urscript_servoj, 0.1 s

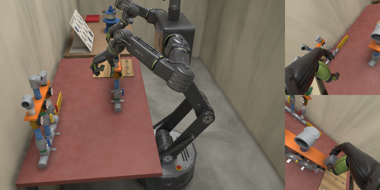R joints 104 39 -79 141 75 -101 97, 346 -100 1098, 0 -1 -100, 100 3 0, 33, tips 16 24 124, 24 71 125, 6 72 125, -10 43 56, -22 41 51. L joints 108 83 -84 125 91 -75 25, 399 303 1121, -1 0 -100, -94 33 1, 53, tips 15 -13 124, 24 -81 125, 7 -81 125, -10 -40 66, -22 -40 59. Torso joints 443. Base. Camera 331 1327 1702, -9 -82 -57, -100 10 2
servoj([1.8090, 0.6866, -1.3789, 2.4623, 1.3075, -1.7571, 1.6864]) # right
rq_move(168) # right
set_thumb([0.016, 0.024, 0.124]) # right
set_index([0.024, 0.071, 0.125]) # right
set_middle([0.006, 0.072, 0.125]) # right
set_ring([-0.010, 0.043, 0.056]) # right
set_little([-0.022, 0.041, 0.051]) # right
servoj([1.8904, 1.4434, -1.4707, 2.1811, 1.5819, -1.3094, 0.4405]) # left
rq_move(115) # left
set_thumb([0.015, -0.013, 0.124]) # left
set_index([0.024, -0.081, 0.125]) # left
set_middle([0.007, -0.081, 0.125]) # left
set_ring([-0.010, -0.040, 0.066]) # left
set_little([-0.022, -0.040, 0.059]) # left
set_torso([0.443])
set_base([0.000, 0.000, 0.0000])

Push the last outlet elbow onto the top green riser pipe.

servoj([1.8113, 0.6861, -1.3760, 2.4631, 1.3121, -1.7587, 1.6875]) # right
rq_move(159) # right
set_thumb([0.016, 0.022, 0.124]) # right
set_index([0.024, 0.072, 0.125]) # right
set_middle([0.006, 0.074, 0.125]) # right
set_ring([-0.010, 0.044, 0.056]) # right
set_little([-0.021, 0.041, 0.051]) # right
